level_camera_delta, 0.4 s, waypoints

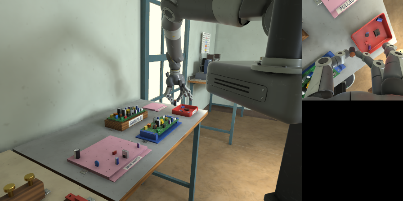R 156 318 1188, 8 97 24, 92 -16 36, 14, tips 0 -21 175, 30 95 177, 0 17 177, -30 94 176. Base. Camera 419, 0 26 96, 100 -1 0

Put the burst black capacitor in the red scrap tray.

R553519584510494500486t500522491i500500500m500465482r500500500 B500500500
